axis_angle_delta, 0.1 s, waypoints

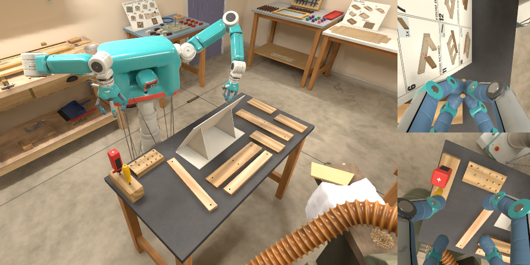R 438 -199 415, 0 0 -100, 0 100 0, 58, tips 0 -36 123, 35 0 123, 0 35 123, -35 0 123. L 239 467 190, -3 -20 -98, -36 -91 19, 2, tips 0 7 122, 8 0 123, 0 -9 123, -8 0 123. Base. Camera 1374 -197 1033, -70 29 -65, 38 93 1

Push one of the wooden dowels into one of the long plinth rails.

right position: 0.0 0.0 0.0; gripper: 5.8; thumb: 0.0 0.0 0.0; index: 0.0 0.0 0.0; middle: 0.0 0.0 0.0; ring: 0.0 0.0 0.0
left position: -1.7 5.5 -2.5; rotation: 1.00 0.02 0.08 0.9; gripper: 0.0; thumb: -0.1 -1.0 -0.6; index: -1.8 -0.2 -1.2; middle: -0.2 2.1 -1.4; ring: 2.0 -0.2 -1.3
base: 0.1 0.0 -0.1
